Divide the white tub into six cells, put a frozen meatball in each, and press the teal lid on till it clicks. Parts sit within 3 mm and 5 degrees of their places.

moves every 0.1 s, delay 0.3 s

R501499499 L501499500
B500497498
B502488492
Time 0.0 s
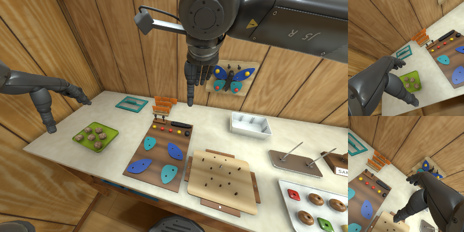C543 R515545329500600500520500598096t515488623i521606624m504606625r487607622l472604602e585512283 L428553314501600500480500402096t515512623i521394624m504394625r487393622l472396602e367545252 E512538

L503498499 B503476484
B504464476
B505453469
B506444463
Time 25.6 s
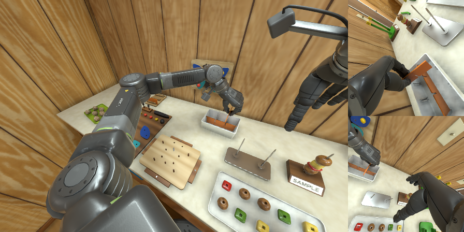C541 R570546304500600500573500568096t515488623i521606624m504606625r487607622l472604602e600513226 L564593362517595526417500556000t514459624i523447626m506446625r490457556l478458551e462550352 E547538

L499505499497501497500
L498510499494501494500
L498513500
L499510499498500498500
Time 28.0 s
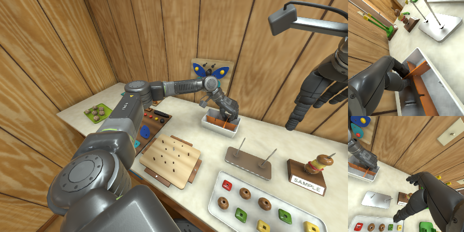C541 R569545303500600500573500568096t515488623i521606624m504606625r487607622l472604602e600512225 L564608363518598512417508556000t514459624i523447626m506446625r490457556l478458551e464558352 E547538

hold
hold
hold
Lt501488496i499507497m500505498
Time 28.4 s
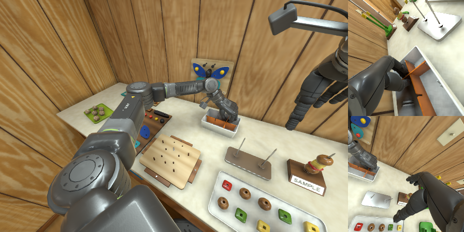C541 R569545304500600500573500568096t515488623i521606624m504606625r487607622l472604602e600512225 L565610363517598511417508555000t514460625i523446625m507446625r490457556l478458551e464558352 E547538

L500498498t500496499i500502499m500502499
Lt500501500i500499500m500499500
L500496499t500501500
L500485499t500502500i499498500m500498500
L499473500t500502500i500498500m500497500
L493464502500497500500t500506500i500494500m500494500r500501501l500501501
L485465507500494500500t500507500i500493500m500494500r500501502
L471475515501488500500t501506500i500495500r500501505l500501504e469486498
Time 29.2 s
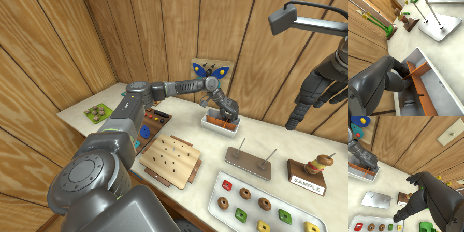C541 R569545303500600500573500569096t515488623i521606624m504606625r487607622l472604602e600512225 L564605363517598511417508556003t514462625i523444625m506444626r490457556l478458551e464557352 E547538

L459489522501483501500r500501504l500501504e459491496
L452498525500481501500i501499500r500501507l501501506e454495493
L452500526500480501500
L453499526501480501500r500501505l501501504
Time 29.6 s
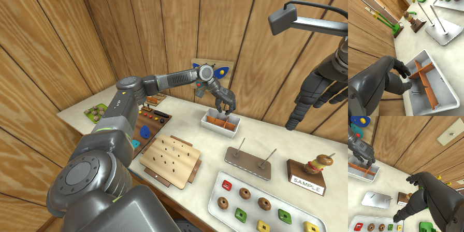C541 R569545304500600500573500569096t515488623i521606624m504606625r487607622l472604602e600512225 L554595369515598515410507543016t515469625i523438626m506438626r490459560l478460554e453552352 E547538

L453500525501480501500l500500502
L452499526500480501500
L453498526500481501500
L453499526501481501500
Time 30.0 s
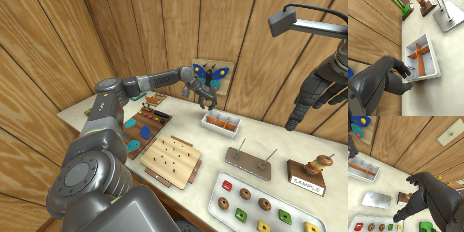C541 R570546304500600500573500568096t515488623i521606624m504606625r487607622l472604602e601513225 L535596380509598518401506516017t515469625i524437625m506438626r490460566l479461559e436552347 E547538

L452499526501480502500
L452499526500480502500
L453498526500480501500
L453499526500480501500
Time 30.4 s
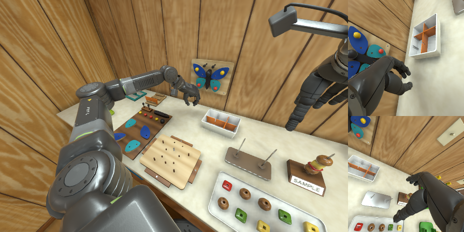C541 R570546304500600500573500568096t515488623i521606624m504606625r487607622l472604602e601513225 L515596391502598520401505489017t515469625i524437625m506438626r490460566l479461559e424553342 E547538

L452499526500480501500
L453499526500481502500
L452498527501481502500
L453498527500481501500
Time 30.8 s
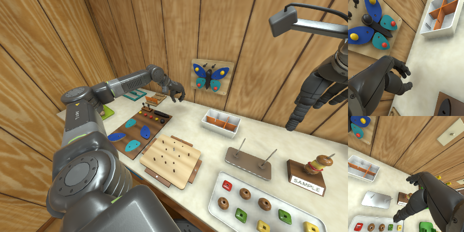C541 R570546304500600500573500568096t515488623i521606624m504606625r487607622l472604602e601513225 L496596402496598519408503462017t515469625i524437625m506438626r490460566l479461559e416554336 E547538

L452499527500480501500
L453499526500480501500
L453499527500480502500
L454499526500481502500
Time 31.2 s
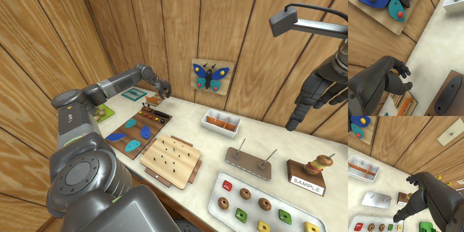C541 R570546304500600500573500568096t515488623i521606624m504606625r487607622l472604602e601513225 L477596413489598517421502439017t515469625i524437625m506438626r490460566l479461559e412554333 E547538

L455499525500481501500
L462498521500484501500
L472498515500488501500
L486498508
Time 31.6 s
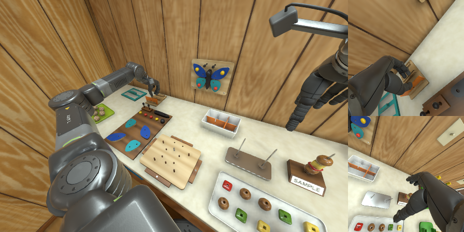C541 R570546304500600500573500568096t515488623i521606624m504606625r487607622l472604602e601513225 L458597424484598512441500420017t515469625i524437625m506438626r490460566l479461559e411554333 E547538

hold
L500498499
hold
hold
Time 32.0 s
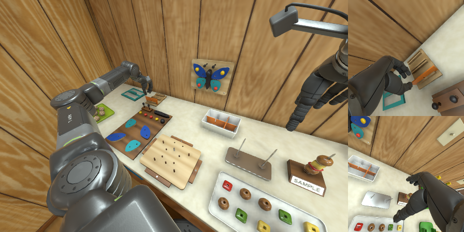C541 R570546303500600500573500568096t515488623i521606624m504606625r487607622l472604602e601513225 L450596429482598510450499414017t515469625i524437625m506438626r490460566l479461559e412554333 E547538

L500511499501499500500
L500523499501498500500t500496500i500503500m500503500
L500530498t500494500i500505500m500506500
L500526499t500494500i500505500
L500516499t500494500i500506500m500506500
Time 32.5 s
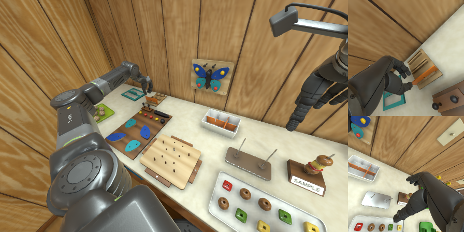C541 R570546304500600500573500568096t515488623i521606624m504606625r487607622l472604602e601513225 L450599429482598511450500413017t515469625i524437625m506438626r490460566l479461559e412554333 E547538

Lt500494500i500506500m500506500
Lt500494500i500506500m500506500
Lt500496499i499502499m500502499
Lt501490496i499504498m499504497r500499498l500500499
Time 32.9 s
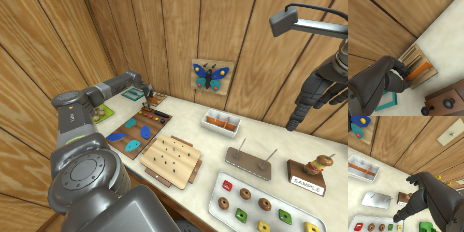C541 R570546304500600500573500568096t515488623i521606624m504606625r487607622l472604602e601513225 L450609429482598511451500413003t515462625i524444626m506444626r490460566l479461559e412555333 E547538

Lt502484493i498506497m499506495r500500497l501500497
Lt502483493i498507497m499508496
Li498508497r500500497
Lr500500497l500500498
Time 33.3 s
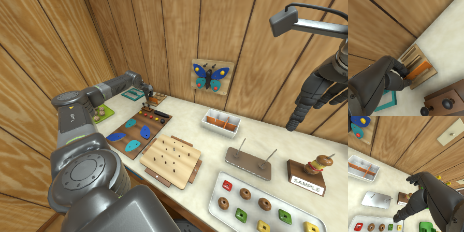C541 R570546304500600500573500568096t515488623i521606624m504606625r487607622l472604602e601513225 L450608429482598511451500413000t515460625i524446625m506446626r490460565l478461559e412555333 E547538

L500492498m499509496l500500498
L500482498r500500497l500500498
L502468498l501499498
L504455497m500508496r499500497l500499498
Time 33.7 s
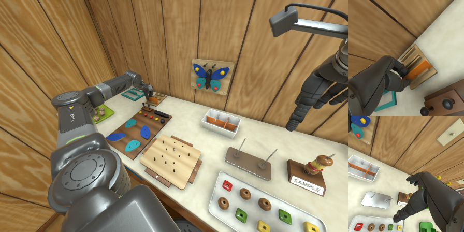C541 R570546304500600500573500568096t515488623i521606624m504606625r487607622l472604602e601513225 L450608429482598511451500413000t515459624i524446625m506446625r491460561l479461556e412555333 E547538

L513457492500504500500
L525472484500512500500r500499498l500499498
L536488478500518501500
L542496474501520501500
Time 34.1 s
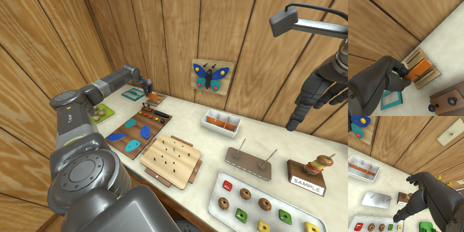C541 R570546304500600500573500568096t515488623i521606624m504606625r487607622l472604602e601513225 L451595428482598511451501413000t515459624i524446625m506447625r490460559l479460553e412554333 E547538

L544499473501520501500t501485494r499499499l500499499
L545501472501520501500
L545500472501521501500
L545500472501521500500r500498499
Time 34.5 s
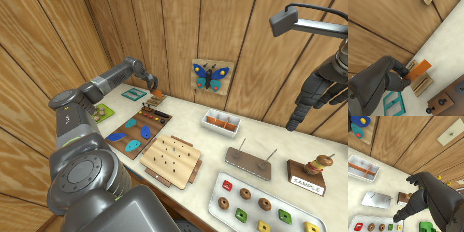C541 R570546304500600500573500568096t515488623i521606624m504606625r487607622l472604602e601513225 L465591420484597516432501427000t515459624i524446625m506447625r491459557l479459552e411554333 E547538

L545500473500521500500
L544500473500520500500
L544500473501520500500
L544500473501520500500
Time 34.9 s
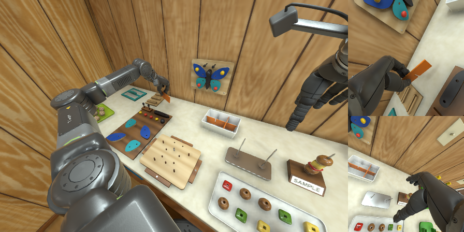C541 R570546304500600500573500568096t515488623i521606624m504606625r487607622l472604602e601513225 L483591409488597522414500450000t515460624i524447625m506447625r490458556l478458551e413554335 E547538

L545500472501521500500e515498512
L544499473501521500500
L543499473502520500500
L544500473501520500500
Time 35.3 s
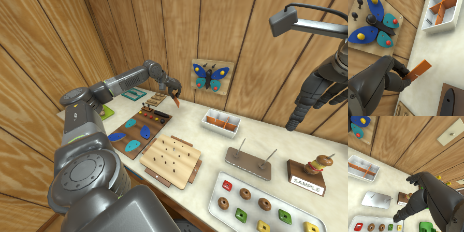C541 R570546304500600500573500568096t515488623i521606624m504606625r487607622l472604602e601513225 L501592399494597525403500476000t515460624i524447625m506447625r490457556l478458551e419554339 E547538

L544500473501520500500
L544499473501521500500
L543500473501521499500
L544499473501521499500e532499512
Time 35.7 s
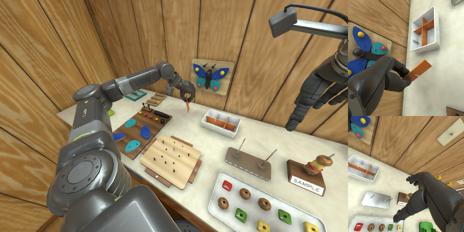C541 R570546304500600500573500568096t515488623i521606624m504606625r487607622l472604602e601513225 L519592389501596528400500504000t515460624i524447625m506447625r490457556l478458551e428554344 E547538

L544500473502520499500
L544499473502520499500
L538500475501518499500
L531499480500515499500
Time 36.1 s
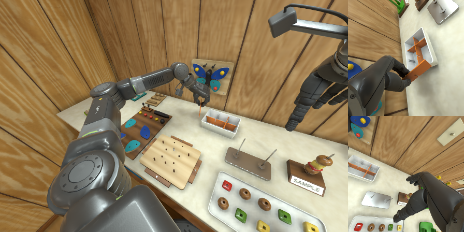C541 R570546304500600500573500568096t515488623i521606624m504606625r487607622l472604602e601513225 L537593379510596527406500533000t515460624i524447625m506447625r490457556l478458551e441554349 E547538

L520499487500510500500
L509499493
hold
hold
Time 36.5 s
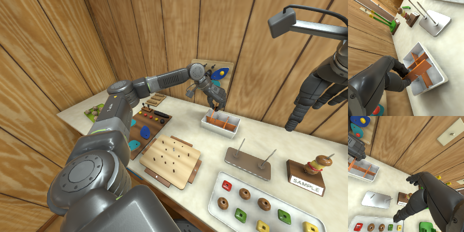C541 R570546304500600500573500568096t515488623i521606624m504606625r487607622l472604602e600513225 L552593370517595525416501554000t515460624i524447625m506447625r490457556l478458551e452556351 E547538

hold
L500505500498502496500
L500511501496504492500
L499514501497504494500
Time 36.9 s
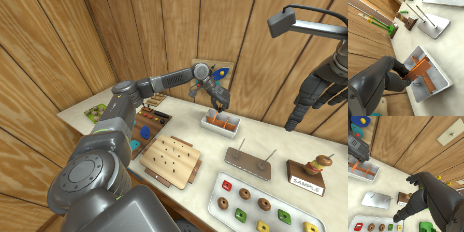C541 R570546304500600500573500568096t515488623i521606624m504606625r487607622l472604602e601513226 L553593369517595525417500556000t515460624i524447625m506447625r490457556l478458551e453556352 E547538

L499510500499502497500
L500508498
L500507498
L500506498503500499500e497499500
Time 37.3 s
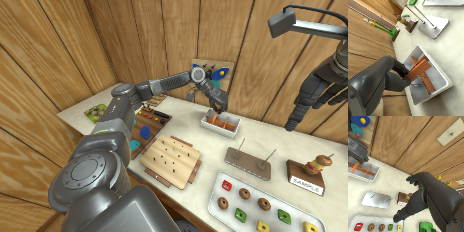C541 R570546304500600500573500568096t515488623i521606624m504606625r487607622l472604602e601513225 L553598370525595521420508559000t515460624i524447625m506447625r490457556l478458551e451560351 E547538

L500505499505500497500
L500504500506500496500
L500504500504500497500
L500503500
